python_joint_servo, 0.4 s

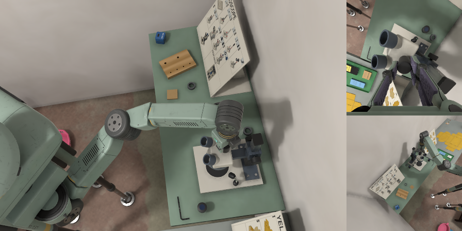R joints -82 113 78 58 76 111 -137, 609 463 281, 1 1 -100, 40 92 1, 30. Torso joints 598. Base. Camera 730 127 1295, -30 30 -90, 84 54 -10
arm.servo_j([-1.435, 1.977, 1.363, 1.012, 1.326, 1.938, -2.394])
arm.gripper.move(0.030)
torso.move(0.598)
base.move(0.000, 0.000, 0.000)

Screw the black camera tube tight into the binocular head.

arm.servo_j([-1.429, 1.956, 1.328, 1.008, 1.359, 1.962, -1.648])
arm.gripper.move(0.020)
